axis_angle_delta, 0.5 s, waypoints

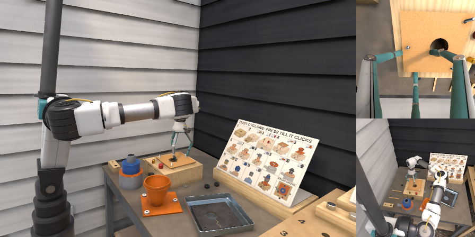R 649 2 101, -1 0 -100, -88 48 1, 79, tips 0 -46 199, 41 24 199, -38 22 199. Base. Camera -25 -962 579, 55 81 -22, 83 -56 4

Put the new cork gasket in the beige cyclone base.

position: 0.0 0.0 0.7; gripper: 8.5; thumb: 0.0 -0.3 0.0; index: 0.3 0.2 0.0; middle: -0.3 0.2 0.0
base: 0.0 0.0 0.0
